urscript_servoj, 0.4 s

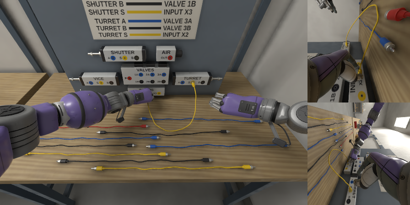R joints 38 71 -26 114 117 -22 -111, 519 -228 173, 82 15 -55, -4 98 21, 9, tips 15 30 124, 15 64 125, 6 43 74, -10 40 66. L joints 91 26 -98 62 41 9 -23, 695 32 51, 83 -11 -55, 0 98 -20, 0, tips 15 -39 124, 17 -60 125, 7 -45 63, -10 -43 56. Torso joints 440. Base. Head 0 45. Camera 163 0 527, 71 0 -70, 0 -100 0
servoj([0.6571, 1.2478, -0.4611, 1.9849, 2.0388, -0.3833, -1.9308]) # right
rq_move(232) # right
set_thumb([0.015, 0.030, 0.124]) # right
set_index([0.015, 0.064, 0.125]) # right
set_middle([0.006, 0.043, 0.074]) # right
set_ring([-0.010, 0.040, 0.066]) # right
servoj([1.5893, 0.4483, -1.7116, 1.0740, 0.7119, 0.1560, -0.4018]) # left
rq_move(255) # left
set_thumb([0.015, -0.039, 0.124]) # left
set_index([0.017, -0.060, 0.125]) # left
set_middle([0.007, -0.045, 0.063]) # left
set_ring([-0.010, -0.043, 0.056]) # left
set_torso([0.440])
set_base([0.000, 0.000, 0.0000])
set_head([-0.0002, 0.7797])

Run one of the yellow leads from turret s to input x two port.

servoj([0.6652, 1.2423, -0.4668, 1.9789, 2.0338, -0.3878, -1.9274]) # right
rq_move(231) # right
servoj([1.6158, 0.4138, -1.7641, 0.9999, 0.7145, 0.1994, -0.3573]) # left
set_thumb([0.019, -0.068, 0.110]) # left
set_index([0.021, -0.030, 0.110]) # left
set_middle([0.007, -0.045, 0.064]) # left
set_base([0.000, 0.000, 0.0001])
